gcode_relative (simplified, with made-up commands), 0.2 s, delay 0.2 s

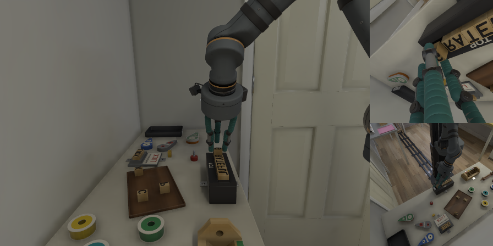R 516 -293 96, 10 -46 -89, -17 87 -47, 30. Base. Camera 459 311 320, 24 -94 -25, -97 -24 -4

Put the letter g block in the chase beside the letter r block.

G91 G1 X-0.8 Y2.3 Z-3.0 A-0.3 B0.6 C-0.6 S25.2
